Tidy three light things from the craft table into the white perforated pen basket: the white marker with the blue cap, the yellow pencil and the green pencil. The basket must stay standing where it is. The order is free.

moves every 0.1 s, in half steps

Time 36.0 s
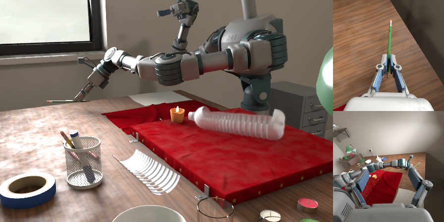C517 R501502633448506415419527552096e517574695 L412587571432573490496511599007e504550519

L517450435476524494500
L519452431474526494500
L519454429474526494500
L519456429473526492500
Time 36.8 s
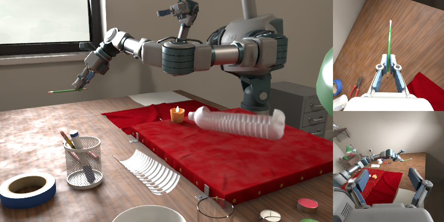C517 R501502633448506415419527552096e517575695 L419568540435575487536546581007e510536491

L519462431475526492500
L519464431475526492500
L519464431475528492500
L519464429477528492500
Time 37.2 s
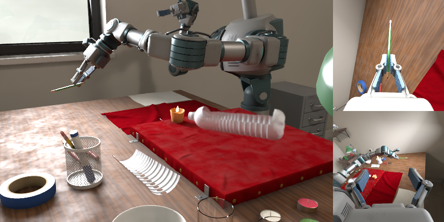C517 R501502633448506415419527552096e517575695 L423561525436576485555558561007e516530480

L519466429477526492500
L519468431475526492500
L519470431475526492500
L519470431477528492500
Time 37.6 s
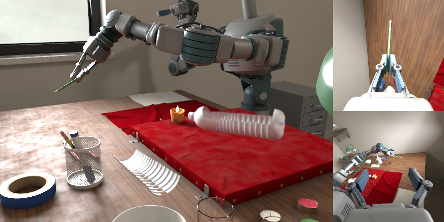C517 R501502633448506415419527552096e517575694 L427555510438577484568563537007e523526470

L519472431477528492500
L519472429477528492500
L521474429477528492500e528482474
L519474431477526492500
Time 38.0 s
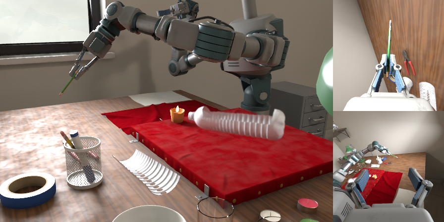C517 R501502632448506415419527552096e517575694 L431549495439578483577563509007e531522463

L519474431477526492500
L519478431477528490500
L519478431477528490500
L519478431477528492500
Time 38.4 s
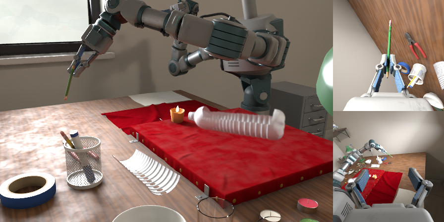C517 R501502632448506415419527552096e517575694 L435545479441579482581556482007e537520457

L521480429477528492500
L521482431477528490500
L519482431477528490500
L519484431477528490500
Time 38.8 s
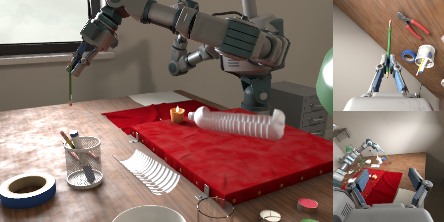C517 R501502632448506415419527552096e517575694 L439541464443580481577545455007e544519453

L519486431477528492500
L519486433477530490500
L519486431479528490500e517492491
L519486431479528490500
